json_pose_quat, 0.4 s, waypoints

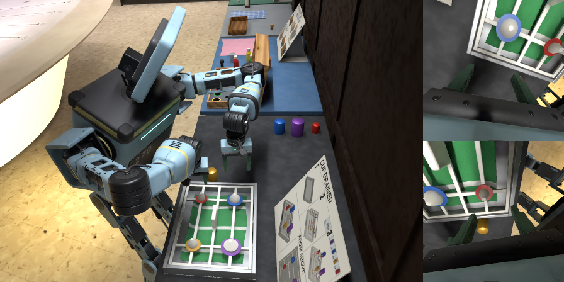R 302 -13 123, -15 21 -97, -84 -55 1, 68. L 409 123 125, 1 -1 -100, -87 -50 -1, 76. Base. Camera 870 -750 999, -44 67 -60, 87 50 -7
{"right": {"position": [0.302, -0.013, 0.123], "rotation": [0.057, -0.871, 0.474, 0.114], "gripper": 0.068}, "left": {"position": [0.409, 0.123, 0.125], "rotation": [0.003, 0.866, -0.500, 0.010], "gripper": 0.076}, "base": [0.000, 0.000, 0.000]}

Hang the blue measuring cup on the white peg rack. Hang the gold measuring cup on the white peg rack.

{"right": {"position": [0.284, 0.107, 0.098], "rotation": [0.060, -0.871, 0.474, 0.115]}, "left": {"position": [0.407, 0.270, 0.126], "rotation": [0.000, 0.907, -0.421, 0.008]}}
